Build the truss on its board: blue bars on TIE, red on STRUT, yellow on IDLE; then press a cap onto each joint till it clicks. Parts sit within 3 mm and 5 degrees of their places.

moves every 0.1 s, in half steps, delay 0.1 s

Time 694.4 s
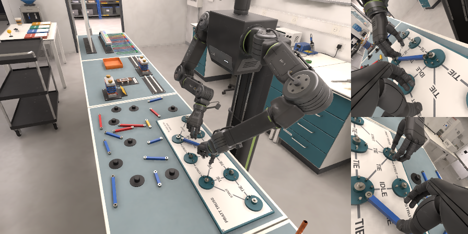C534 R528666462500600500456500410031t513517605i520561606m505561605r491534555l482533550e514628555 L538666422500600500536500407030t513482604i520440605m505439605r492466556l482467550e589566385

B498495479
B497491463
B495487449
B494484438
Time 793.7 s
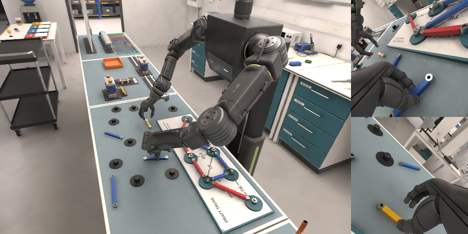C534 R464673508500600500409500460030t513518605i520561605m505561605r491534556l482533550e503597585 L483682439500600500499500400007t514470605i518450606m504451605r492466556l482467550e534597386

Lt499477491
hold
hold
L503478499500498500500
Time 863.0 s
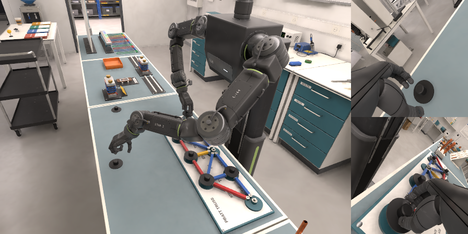C534 R520670520501600501548501412016t512524604i520553606m504551605r492533550l482533544e503579594 L446666430501600502600499506043t512489604i520433605m506433605r492467555l482467550e532606396

L478540496
L495526496
L503514497499498502500
hold
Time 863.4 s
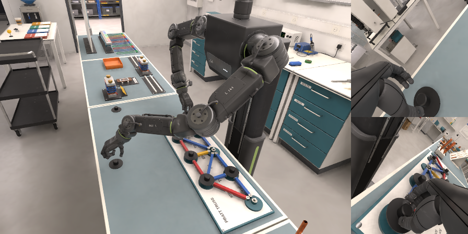C534 R520670519501600501548500412016t512524604i520553606m504551605r492534548l482534543e503579594 L437673429501600501599499514043t512489604i520433605m506433605r492467555l482467550e527606405

Rr499501499l500501500
hold
R502500501
R499500502498500493500
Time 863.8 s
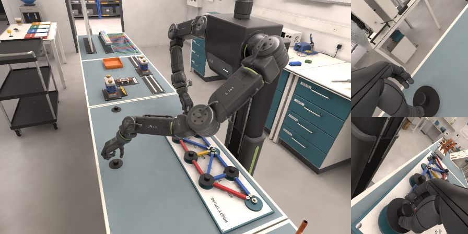C534 R521670519501600501548500412016t512524604i520553606m504551605r491535547l482535543e503579594 L437674429500600501599500515043t512489604i520433605m506433605r492467555l482467550e527607405

R496502501496500488500e484496492 L503498499
R494502498495500490500
hold
R501502498
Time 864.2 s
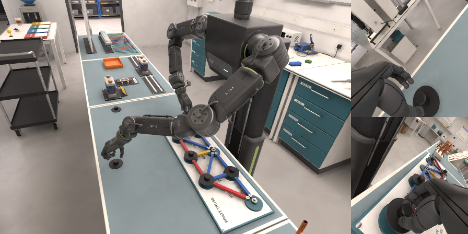C534 R520671519506600499548496412016t512524604i520553606m504551605r491535547l482535543e502578593 L437674429500600501599500515043t512489604i520433605m506433605r492467555l482467550e527607405

R503506499
R503510499
R503516499
R503520499
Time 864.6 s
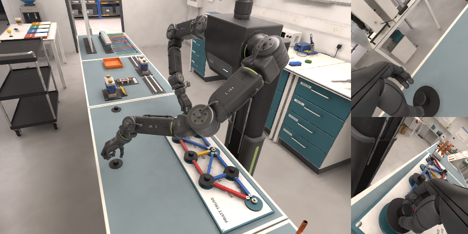C534 R520672519507600499548496412016t512524604i520553606m504551605r491535547l482535543e501579593 L437674429500600501599500515043t512489604i520433605m506433605r492467555l482467550e527606405

R503524499
R503522499
R503524499
hold
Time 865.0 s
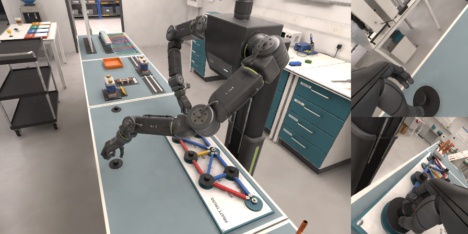C534 R519674519506600499548496412015t512524604i520553605m504551605r491535547l482535543e501581592 L437673429500600501599500515043t512489604i520433605m506433605r492467555l482467550e527606405

hold
R503514499
R503506499
R503500499
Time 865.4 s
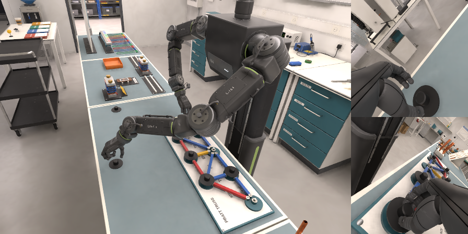C534 R519674519506600499548497412015t513524604i521553605m504551605r491535547l482535543e501581592 L437674429500600501599500515043t512489604i520433605m506433605r492467555l482467550e527606406

R504494499
R504492499
hold
hold
